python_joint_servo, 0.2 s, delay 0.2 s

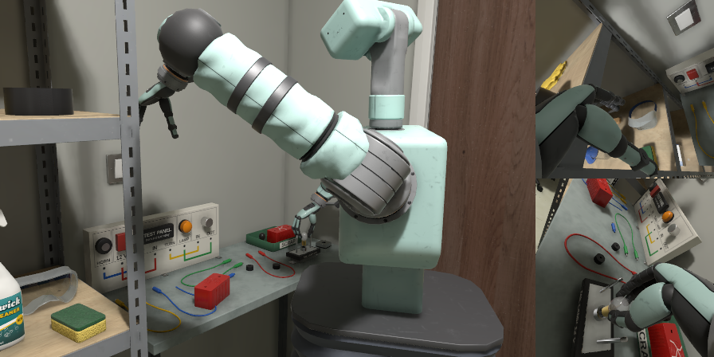R joints -27 52 36 85 116 -86 -39, 228 -609 88, 0 0 -100, 90 44 0, 17, tips 13 25 104, 17 54 105, 4 54 105. L joints 124 38 -85 86 119 -96 105, 488 -22 479, 0 0 -100, -100 0 0, 81, tips 13 10 103, 18 -89 104, 3 -90 105. Torso joints 361. Base. Camera 36 862 564, 21 -96 -18, -98 -22 2
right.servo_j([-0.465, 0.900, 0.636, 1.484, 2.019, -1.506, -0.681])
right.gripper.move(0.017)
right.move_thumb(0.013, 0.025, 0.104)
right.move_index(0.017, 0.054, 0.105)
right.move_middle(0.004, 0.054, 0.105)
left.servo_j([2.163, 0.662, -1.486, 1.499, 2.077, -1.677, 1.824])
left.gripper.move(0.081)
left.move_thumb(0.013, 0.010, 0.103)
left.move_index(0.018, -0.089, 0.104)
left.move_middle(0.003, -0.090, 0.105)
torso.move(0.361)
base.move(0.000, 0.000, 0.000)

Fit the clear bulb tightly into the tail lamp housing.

right.servo_j([-0.437, 0.875, 0.613, 1.443, 1.991, -1.492, -0.726])
right.gripper.move(0.002)
right.move_thumb(0.014, 0.042, 0.098)
right.move_index(0.017, 0.043, 0.102)
right.move_middle(0.004, 0.048, 0.103)
left.servo_j([2.163, 0.661, -1.486, 1.498, 2.078, -1.678, 1.824])
